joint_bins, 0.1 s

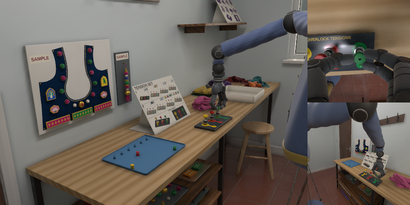R joints 106 64 -128 89 -67 7 -151, 731 -635 68, -1 0 -100, -9 -100 0, 18, tips 0 -21 158, 15 19 160, -15 19 160. Torso joints 731. Camera 3 915 581, 61 -75 -26, -78 -62 -4

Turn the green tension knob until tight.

128 128 128 128 128 129 165 22 128 128 128 128 128 128 128 128 128 127
